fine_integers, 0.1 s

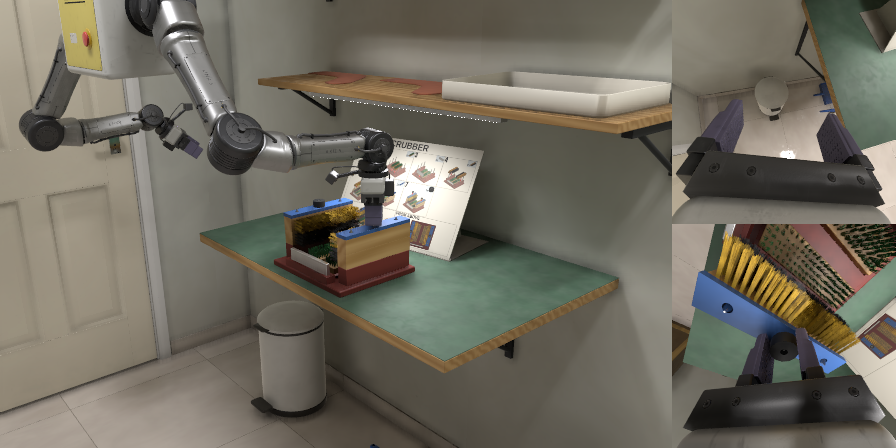R 358 -556 159, 0 0 -100, 69 72 0, 30. L 318 287 205, 72 -26 -65, -34 -94 0, 92. Base. Camera -617 -1698 638, 57 76 -31, 79 -61 -3
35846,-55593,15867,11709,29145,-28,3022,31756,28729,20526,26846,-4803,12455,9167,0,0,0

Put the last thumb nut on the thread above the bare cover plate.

35921,-55530,15867,13079,28529,52,2041,31782,28757,20542,26846,-4806,12459,9167,-2,-4,0
